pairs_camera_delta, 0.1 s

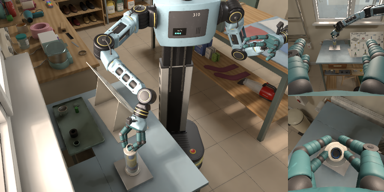R -62 208 1016, -34 94 6, -85 -34 41, 11, tips 19 -15 128, 19 12 128, -19 23 131, -19 -23 131. L 508 -212 1100, -88 38 -29, -46 -55 69, 112, tips 19 66 131, 19 -66 131, -19 -66 131, -19 66 131. Base. Camera 1015, -3 -76 -65

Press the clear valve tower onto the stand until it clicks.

R: position x=+0 y=+2 z=+2 rotation rx=+0.0 ry=+0.0 rz=+0.0 thumb thumb_x=+0 thumb_y=+1 thumb_z=+0 index index_x=+0 index_y=-1 index_z=-1 middle middle_x=+0 middle_y=-12 middle_z=-4 ring ring_x=+0 ring_y=+12 ring_z=-4 | L: position x=+0 y=+0 z=+0 rotation rx=-0.1 ry=+0.0 rz=+0.0 | base forward=+0 left=+0 turn_left=+0.0
